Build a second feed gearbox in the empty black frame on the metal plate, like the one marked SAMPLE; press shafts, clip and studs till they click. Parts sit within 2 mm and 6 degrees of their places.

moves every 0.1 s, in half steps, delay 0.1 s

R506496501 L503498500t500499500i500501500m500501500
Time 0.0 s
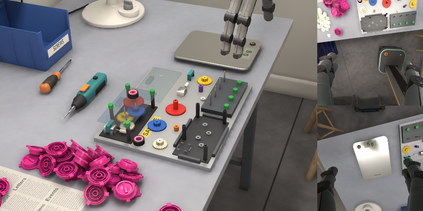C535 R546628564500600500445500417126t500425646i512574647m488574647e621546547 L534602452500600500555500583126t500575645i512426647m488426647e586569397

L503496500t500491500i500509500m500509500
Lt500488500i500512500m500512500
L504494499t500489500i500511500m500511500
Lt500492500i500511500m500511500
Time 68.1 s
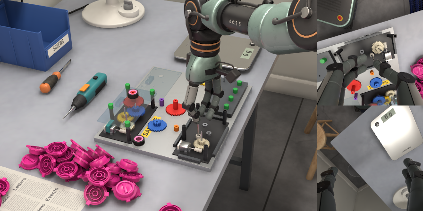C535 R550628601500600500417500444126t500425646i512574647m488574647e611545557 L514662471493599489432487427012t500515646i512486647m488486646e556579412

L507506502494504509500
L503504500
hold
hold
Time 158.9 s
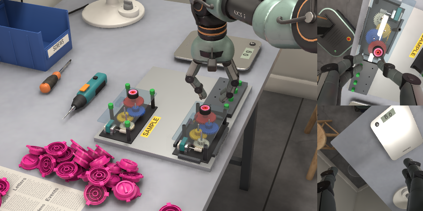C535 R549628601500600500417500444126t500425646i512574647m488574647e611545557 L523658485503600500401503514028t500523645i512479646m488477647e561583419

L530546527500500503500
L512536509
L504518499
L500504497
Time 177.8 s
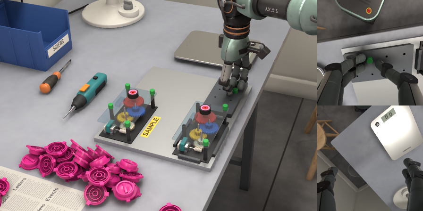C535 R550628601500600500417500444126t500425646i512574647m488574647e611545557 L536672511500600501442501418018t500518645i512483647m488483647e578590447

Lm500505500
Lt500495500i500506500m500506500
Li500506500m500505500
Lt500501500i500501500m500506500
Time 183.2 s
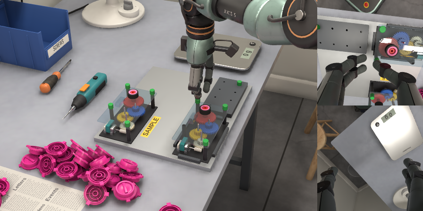C535 R550628601500600500417500444126t500425646i512574647m488574647e611545557 L514661492500600503466503406011t500514644i512485647m488486646e557585426

L503510498t500503502
Lt500504502
L504498502t500507502i500498500m500497500
L508480507t500508503
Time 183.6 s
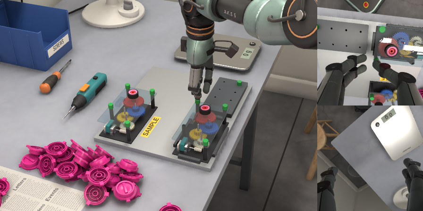C535 R550628601500600500417500444126t500425646i512574647m488574647e611545557 L514661492500600502466502406011t500514644i512485647m488486646e557585426

L521468524500498500500t500508502
L543470548500496500500t500502500
L563492565500494500500t500498499
L571518569498492501500
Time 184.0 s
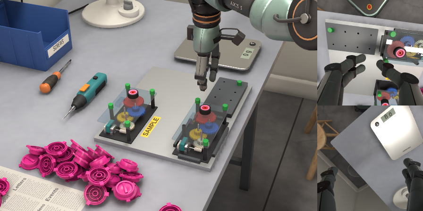C535 R549628601500600500417500444126t500425646i512574647m488574647e611545557 L520657499501600503467503406021t500521646i512483647m488483646e561587430

L573534571498492501500
L571542569498492501500
L563538561498492501500t500499500
L548530544498494501500
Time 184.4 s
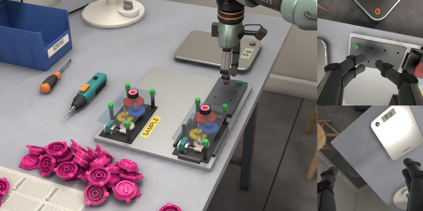C535 R550628601500600500417500444126t500425646i512574647m488574647e611545557 L534664513500600501473501404018t500519646i512483647m488483646e576590446

L533518528500496500500
L517508512
hold
hold
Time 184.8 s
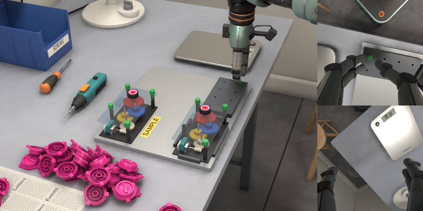C535 R550628601500600500417500444126t500425646i512574647m488574647e611545557 L540668519500600501475501403018t500518646i512483647m488483646e582590453

hold
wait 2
L500498497
hold
hold
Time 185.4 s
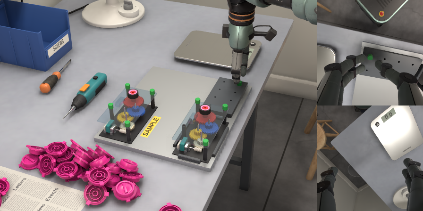C535 R550628601500600500417500444126t500425646i512574647m488574647e611545557 L540668519500600501475501403018t500518646i512483647m488483646e582590453

hold
L502508499
L502516499
L502518499
L502514499
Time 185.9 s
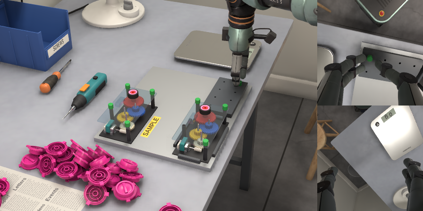C535 R550628601500600500417500444126t500425646i512574647m488574647e611545557 L540670518500600501475501403018t500518646i512483647m488483646e581590453

L502508499
hold
hold
Lt500496500i500504500m500504500
Lt500495500i500505500m500505500
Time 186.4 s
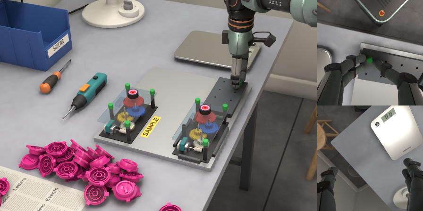C535 R550628601500600500417500444126t500425646i512574647m488574647e611545557 L539672518500600501475501403017t500518646i512483647m488483646e581590454

Lt500495500i500505500
Lt500495500i500505500m500505500
Lt500495500i500505500m500505500
Lt500499500i500501500m500505500
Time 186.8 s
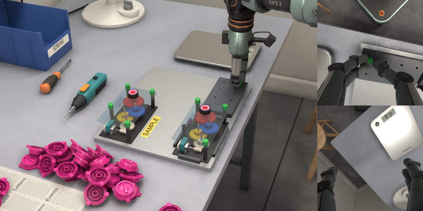C535 R550628601500600500417500444126t500425646i512574647m488574647e611545557 L539672518500600501475501403007t500512646i512488647m488489647e581590454

Lm500505500
Lt500498499i500503499m500501500
Lt500495498i500505498m500501499
hold
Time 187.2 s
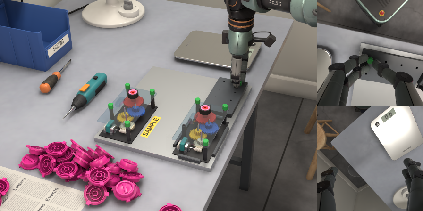C535 R550628601500600500417500444126t500425646i512574647m488574647e611545557 L540672518500600501475501403004t500512646i512488647m488493647e581590454

hold
hold
L502494499
L500478497
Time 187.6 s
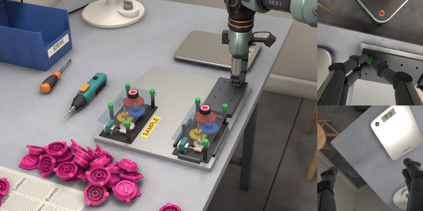C535 R550628601500600500417500444126t500425646i512574647m488574647e611545557 L540672518500600501475501403003t500511645i512488647m488494646e581590454

L498456494500498500500
L483442473500490500500
L465440449501482502500
L451452427501476502500
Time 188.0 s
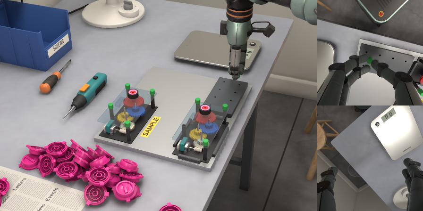C535 R550628601500600500417500444126t500425646i512574647m488574647e611545557 L537663515500600501480501402003t500511645i512488647m488494646e581590451

L442464416500470500500
L439474411500468500500
L441478414500470500500
L440480413498470501500
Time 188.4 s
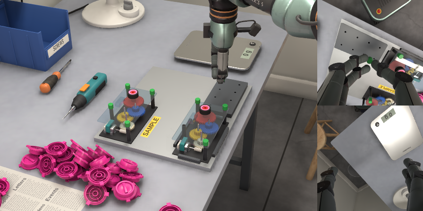C535 R550628601500600500417500444126t500425646i512574647m488574647e611545557 L525656498499600502500502400003t500511645i512488647m488494646e570589433

L440480413498468501500
L440480413500468500500
L440484413500470500500
L444502417500472500500
